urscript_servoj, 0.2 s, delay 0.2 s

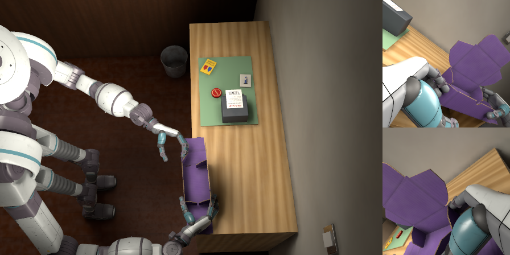R joints 26 30 -4 86 106 -53 3, 679 -230 841, -3 97 -22, 100 3 -4, 119, tips 22 -14 151, 31 129 154, 6 123 155. L joints 16 26 -28 114 38 -23 63, 574 -28 845, 16 -94 -31, -98 -18 2, 59, tips 22 -18 153, 30 -97 155, 5 -97 154. Torso joints 504. Base. Camera 687 -597 2393, -2 42 -91, 100 -2 -3
servoj([0.4475, 0.5251, -0.0771, 1.4983, 1.8448, -0.9303, 0.0513]) # right
rq_move(0) # right
set_thumb([0.022, -0.014, 0.151]) # right
set_index([0.031, 0.129, 0.154]) # right
set_middle([0.006, 0.123, 0.155]) # right
servoj([0.2783, 0.4583, -0.4934, 1.9921, 0.6594, -0.4043, 1.1007]) # left
rq_move(128) # left
set_thumb([0.022, -0.018, 0.153]) # left
set_index([0.030, -0.097, 0.155]) # left
set_middle([0.005, -0.097, 0.154]) # left
set_torso([0.504])
set_base([0.000, 0.000, 0.0000])

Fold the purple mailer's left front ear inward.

servoj([0.4489, 0.5246, -0.0797, 1.4928, 1.8454, -0.9344, 0.0517]) # right
rq_move(32) # right
set_thumb([0.020, 0.001, 0.154]) # right
set_index([0.029, 0.118, 0.156]) # right
set_middle([0.006, 0.118, 0.155]) # right
servoj([0.4105, 0.5452, -0.6028, 1.9281, 0.7917, -0.3608, 1.0728]) # left
set_thumb([0.021, -0.018, 0.153]) # left
set_index([0.030, -0.098, 0.154]) # left
